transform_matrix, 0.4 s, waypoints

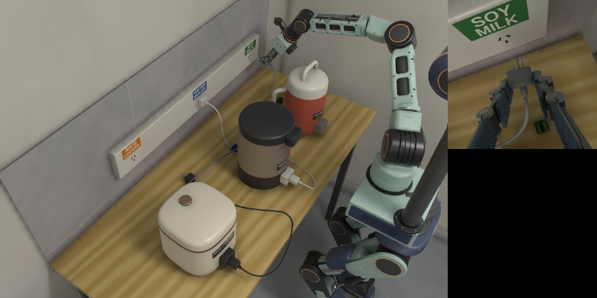R 677 -286 184, 51 -5 -86, -10 -99 0, 32. Base. Camera -47 1084 1273, 39 -57 -73, -82 -57 1
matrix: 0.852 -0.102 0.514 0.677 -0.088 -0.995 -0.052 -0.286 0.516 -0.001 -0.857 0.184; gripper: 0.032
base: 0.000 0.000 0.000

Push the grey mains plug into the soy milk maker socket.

matrix: 0.866 -0.003 0.500 0.677 0.004 -1.000 -0.013 -0.297 0.500 0.013 -0.866 0.175; gripper: 0.001
